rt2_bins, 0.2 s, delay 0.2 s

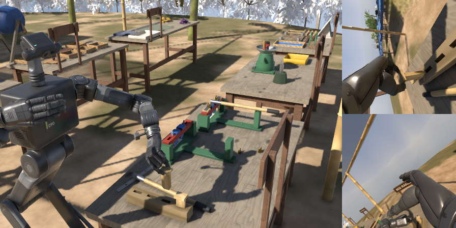R 388 -308 584, 30 96 -1, 92 -28 28, 96, tips 15 -12 123, 21 106 124, 4 106 125, -13 107 122, -28 104 102. L 601 12 195, 66 1 -75, -1 100 0, 19, tips 15 -23 124, 15 -70 125, 6 -44 65, -10 -40 58, -21 -40 53. Base. Camera 1130 -986 945, -40 82 -41, 90 43 -2

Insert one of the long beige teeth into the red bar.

0 128 128 128 128 128 128 0 128 128 128 128 128 128 128 128 128 128 128 128 128 128 128 118 164 134 128 128 152 244 128 128 128 128 128 128 128 127 127 128 128 128 128 128 128 128 128 128
